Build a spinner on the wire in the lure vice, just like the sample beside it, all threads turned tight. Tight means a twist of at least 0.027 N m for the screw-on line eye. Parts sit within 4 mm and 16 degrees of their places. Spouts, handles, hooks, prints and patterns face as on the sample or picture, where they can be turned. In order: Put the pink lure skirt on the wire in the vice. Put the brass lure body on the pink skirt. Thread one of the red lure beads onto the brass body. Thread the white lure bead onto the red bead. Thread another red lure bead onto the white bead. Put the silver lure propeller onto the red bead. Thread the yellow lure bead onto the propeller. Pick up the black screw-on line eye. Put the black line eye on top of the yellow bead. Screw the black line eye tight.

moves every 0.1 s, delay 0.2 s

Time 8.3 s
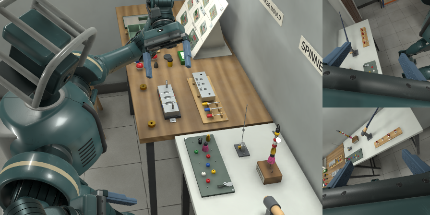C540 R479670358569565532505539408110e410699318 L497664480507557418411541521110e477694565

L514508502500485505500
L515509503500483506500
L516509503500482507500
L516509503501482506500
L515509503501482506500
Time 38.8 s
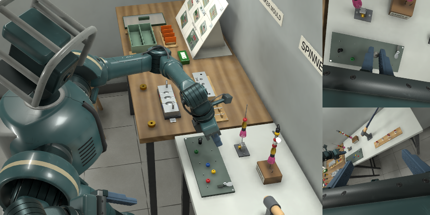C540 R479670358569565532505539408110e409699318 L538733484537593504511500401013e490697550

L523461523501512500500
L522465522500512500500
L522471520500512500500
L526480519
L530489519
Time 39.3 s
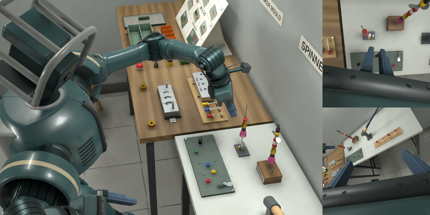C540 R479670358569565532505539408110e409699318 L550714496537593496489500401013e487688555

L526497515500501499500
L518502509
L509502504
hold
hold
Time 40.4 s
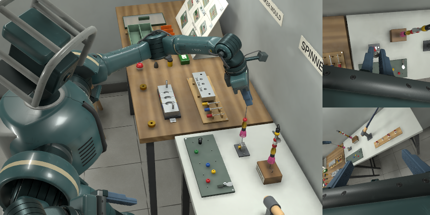C540 R479670358569565532505539408110e409699318 L562712503537593494484500401013e489686554

L500530500
L500526500
L500516500
L500508500
L500502500
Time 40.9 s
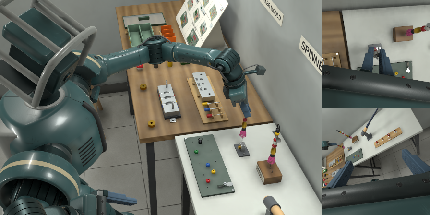C540 R479670358569565532505539408110e409699318 L563724503537593494484500401013e487691555

hold
hold
L500500500500500501510
L500500500500500501509
L500500500500500500500
hold
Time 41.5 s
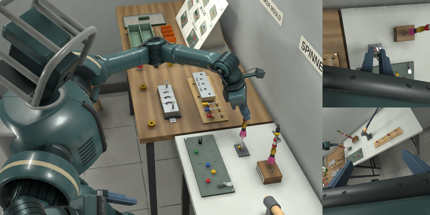C540 R479670358569565532505539408110e409699318 L562726503537593494484500401015e487692555

L495499501
L487499502
L476500501500499500500
L467502497
L466508488500495500500
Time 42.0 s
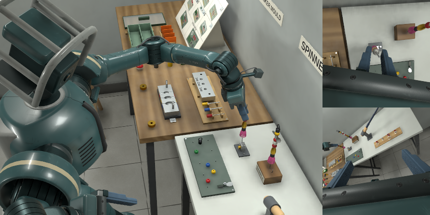C540 R479670358569565532505539408110e409699318 L560726504537593494484500401022e486692557

L472515476500489500500
L477522465500485500500e513509484
L478525459500483500500e519510476
L477526457500483500500
L477527457500483500500
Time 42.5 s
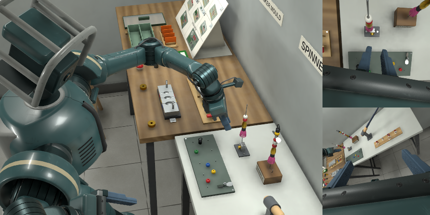C540 R479670358569565532505539408110e409699318 L544732495538593499498500400022e484695558

L478526458500483500500
L479525460499484500500
L482521467499487500500
L487515477500491500500
L493508487500494500500
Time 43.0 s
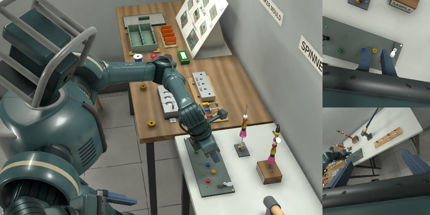C540 R479670358569565532505539408110e410699318 L532746473537592511528500404022e494704539

L497503494
hold
hold
hold
L500507500
L501515499
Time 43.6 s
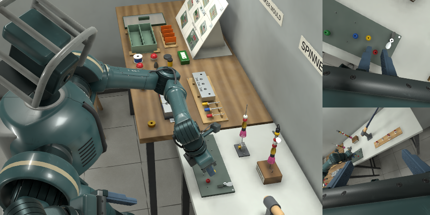C540 R479670358569565532505539408110e410699318 L529750466536592514537500407022e496708532

L501520499
L501520499
L500518500
L500515500
L500508500
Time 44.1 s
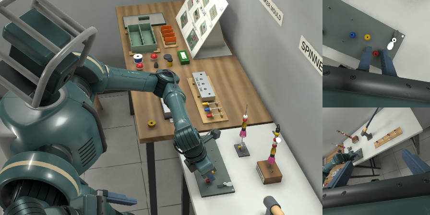C540 R479670358569565532505539408110e410699318 L529757466536592514537500407022e495711532

hold
hold
L500500500500500501478
hold
hold
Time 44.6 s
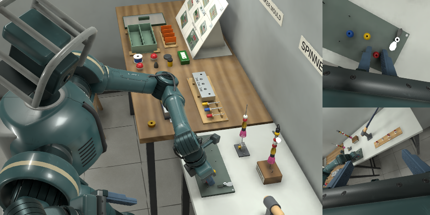C540 R479670358569565532505539408110e410699318 L529761466535592514537500407022e494712532

hold
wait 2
L500492500
L501482501500501500500
L504474505500502500500
L507470510500504500500
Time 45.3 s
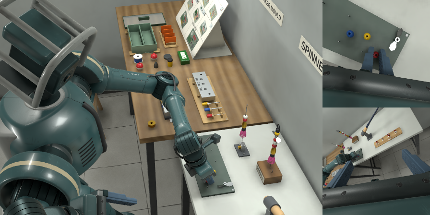C540 R479670358569565532505539408110e410699318 L529760466535593514537500407014e494712532

L513466517500508500500
L518463524500511500500
L520462527500513500500
L520461528500514500500
L521461528500513500500
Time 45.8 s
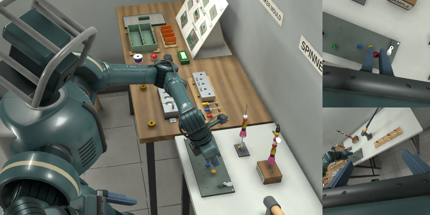C540 R479670358569565532505539408110e410699318 L534744473536593510526500404014e494703539

L521461528500513500500
L521461529500513500500
L521462528500514499500
L520466526500514499500
L520471524501513500500
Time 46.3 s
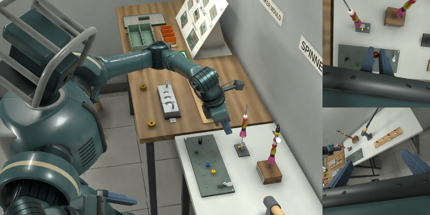C540 R479670358569565532505539408110e410699318 L545723488537593501502500400014e490692551

L524480524501509500500
L528489523
L525498518
L518502511
L509502505
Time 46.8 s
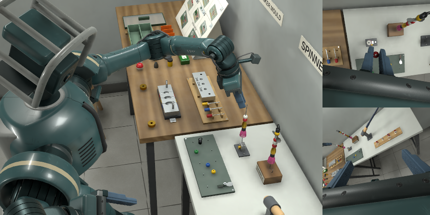C540 R479670358569565532505539408110e410699318 L558710501537593494484500401014e488686554

hold
L500500500
hold
L500501500
L500504500
L500508500
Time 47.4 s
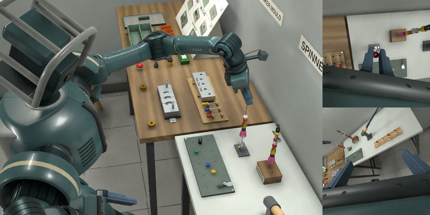C540 R479670358569565532505539408110e410699318 L563710503538592494484500401014e489686553

L500511500
L500514500
L500520500
L500524500
L500521500
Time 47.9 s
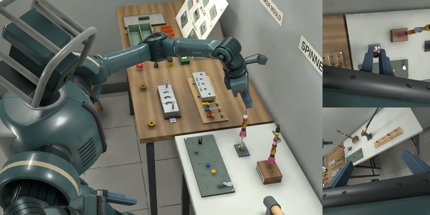C540 R479670358569565532505539408110e410699318 L563715503538592494484500401014e489688554

L500514500
L500506500
hold
hold
L500500500500500500510
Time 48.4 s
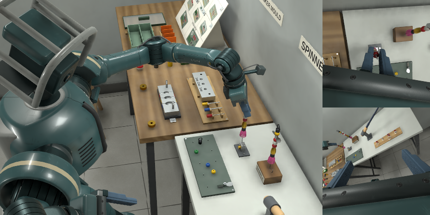C540 R479670358569565532505539408110e410699318 L563723503538592494484500401014e487692555

hold
hold
hold
L498500500
L491499501
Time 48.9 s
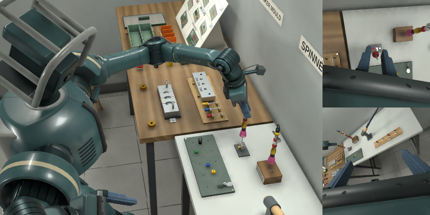C540 R479670358569565532505539408110e410699318 L563723503538592494484500401024e487692555

L482499502
L472502497500499500500
L466507489500497501496e490500511
L473516475500494501500
L484524462499492502500
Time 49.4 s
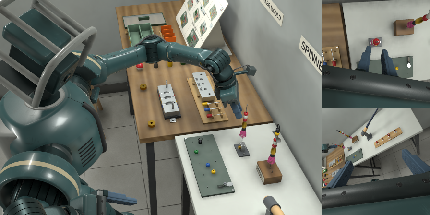C540 R479670358569565532505539408110e410699318 L554724503538592495485500401023e484692558

L491528454499492502500
L492528454500491501500
L491528454500491501500
L491528455500491501500
L492526457500492501500
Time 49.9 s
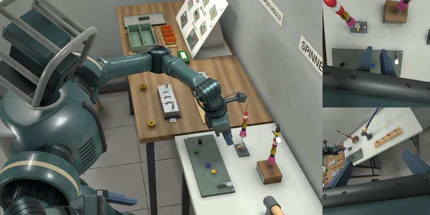C540 R479670358569565532505539408110e410699318 L545737482536593500500500400020e490697550

L493524461500493501500
L494518470500494501500
L496512481500496501500
L498505491
hold
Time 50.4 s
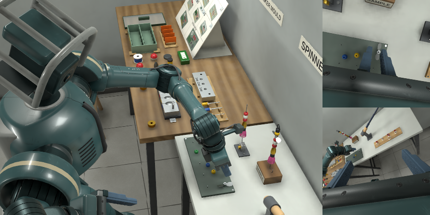C540 R479670358569565532505539408110e410699318 L541749463534594505513500401020e497704531

hold
L500507500
L501515499
L500520498
L500521498
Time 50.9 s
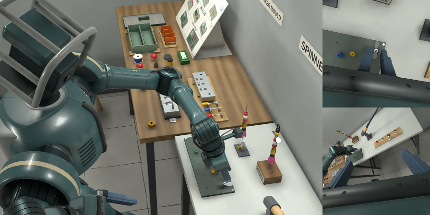C540 R479670358569565532505539408110e410699318 L541751461534594505514500401020e497706529

L500518499
L500514500
L500508500
hold
hold
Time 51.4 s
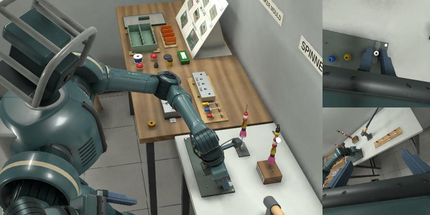C540 R479670358569565532505539408110e410699318 L541760461534594505514500401020e496710528

L500499500500500500481
hold
hold
L500500500
hold
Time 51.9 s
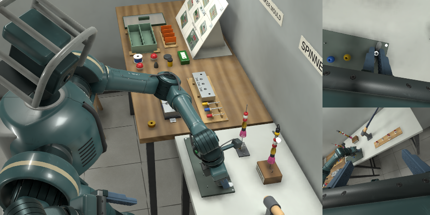C540 R479670358569565532505539408110e410699318 L541761461534594505514500401009e496710528

hold
L500492500
L500483500
L501477503500502500500
L502476507500505500500
L504479511500510500500
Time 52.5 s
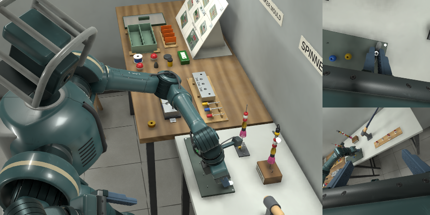C540 R479670358569565532505539408110e410699318 L541757461534594505514500401009e497709528

L505482513500515500500
L505484515500517500500
L506482517500518500500
L506481518500518500500
L506481518500519500500
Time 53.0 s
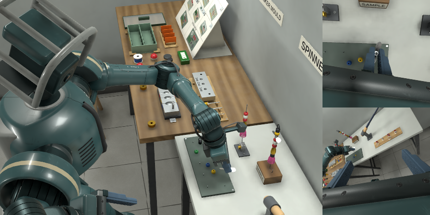C540 R479670358569565532505539408110e410699318 L543747466534594498493500400009e496703536

L506481517500519500500
L506481518500518500500
L505481518500518500500
L505481518500518500500
L505481518500518500500
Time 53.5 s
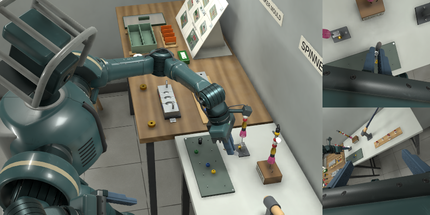C540 R479670358569565532505539408110e410699318 L546737476531594486460500408009e492697547

L506481518500518500500
L505481518500519500500
L505482518500519500500
L505481519501518500500
L505481518501518500500
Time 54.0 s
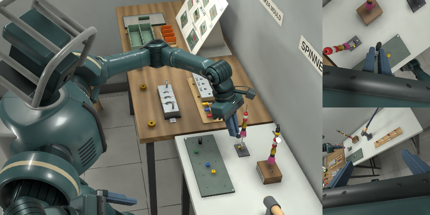C540 R479670358569565532505539408110e410699318 L549726485525594476432499426009e488693553

L504482518500519500500
L504482519500519499500
L504481519500518499500
L504482518500517500500
L504485515500515500500
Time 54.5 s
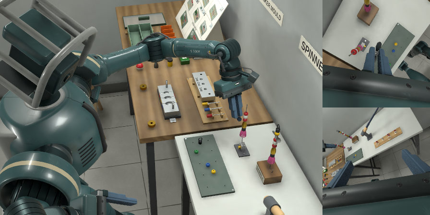C540 R479670358569565532505539408110e410699318 L552716495516594469411500453009e487689556

L503489511501511500500
L502494506501506500500
hold
L500500500
L500500500500500500500
